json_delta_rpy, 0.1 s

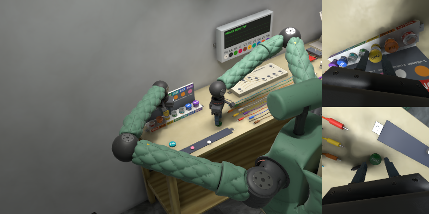R 573 -126 37, 0 0 -100, -42 91 1, 50. L 818 42 77, 15 -20 -97, 80 60 0, 37. Base. Camera -366 1003 1279, 63 -49 -61, -68 -72 -12

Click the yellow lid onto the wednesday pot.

{"left": {"position": {"x": 0.5, "y": 0.0, "z": -1.5}, "grip": 0.23}}
